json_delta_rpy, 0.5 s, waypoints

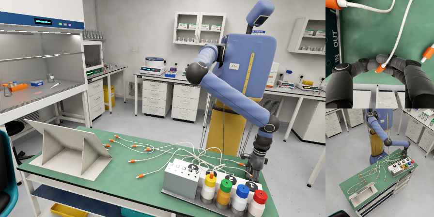R 661 157 7, -1 1 -100, -99 -12 1, 0, tips 0 -12 156, 15 1 157, -15 16 161. Base. Camera 1560 -61 718, -86 -32 -38, -37 92 6

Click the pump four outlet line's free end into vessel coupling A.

{"arm": {"position": {"x": 0.2, "y": -0.3, "z": -4.1}, "rotation": {"roll": 0.1, "pitch": -0.1, "yaw": 0.0}, "thumb": {"thumb_x": 0.0, "thumb_y": 5.0, "thumb_z": -2.0}, "index": {"index_x": 0.0, "index_y": 0.9, "index_z": 0.1}, "middle": {"middle_x": 0.0, "middle_y": -11.1, "middle_z": -5.1}}}
